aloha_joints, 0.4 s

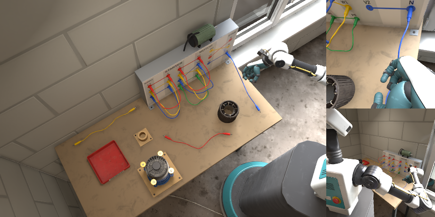R joints 5 57 100 77 -74 61, 445 -385 126, -6 77 -64, 73 -40 -56, 11, tips 17 28 106, 18 65 108, 7 43 74, -10 40 66, -21 39 59. Torso joints 422. Base. Camera 483 413 1418, 22 -33 -92, -89 -45 -5
[0.095, 1.003, 1.753, 1.348, -1.290, 1.060, 0.12, 0.017, 0.028, 0.106, 0.018, 0.065, 0.108, 0.007, 0.043, 0.074, -0.010, 0.040, 0.066, -0.021, 0.039, 0.059, 0.422, 0.000, 0.000, 0.000]

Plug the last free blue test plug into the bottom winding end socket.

[0.096, 0.969, 1.731, 1.452, -1.320, 0.568, 0.12, 0.018, 0.028, 0.107, 0.018, 0.065, 0.108, 0.007, 0.043, 0.073, -0.010, 0.040, 0.066, -0.021, 0.039, 0.059, 0.422, 0.000, 0.000, 0.000]
